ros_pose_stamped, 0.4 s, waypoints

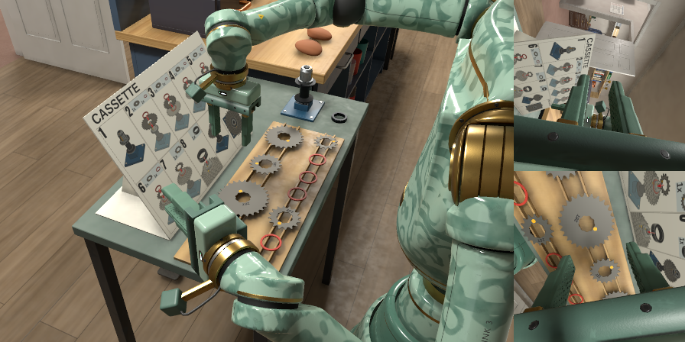R 504 56 186, 0 0 -100, 100 -9 0, 60. L 445 354 280, 89 -47 -1, 0 0 100, 24. Base. Camera 152 741 734, 30 -70 -64, -92 -40 1
right_pose: {position: {x: 0.5037, y: 0.0564, z: 0.1860}, orientation: {x: 0.738, y: 0.675, z: 0.000, w: 0.001}}
right_gripper: {position: 0.0604}
left_pose: {position: {x: 0.4445, y: 0.3536, z: 0.2795}, orientation: {x: 0.607, y: 0.366, z: 0.365, w: 0.603}}
left_gripper: {position: 0.0242}
base: {forward: 0.0000, left: 0.0000, turn_left: 0.000}

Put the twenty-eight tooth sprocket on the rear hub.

right_pose: {position: {x: 0.5107, y: 0.0562, z: 0.0297}, orientation: {x: 0.738, y: 0.675, z: -0.001, w: 0.004}}
left_pose: {position: {x: 0.4451, y: 0.3535, z: 0.2792}, orientation: {x: 0.607, y: 0.366, z: 0.365, w: 0.603}}
base: {forward: 0.0002, left: 0.0000, turn_left: 0.000}
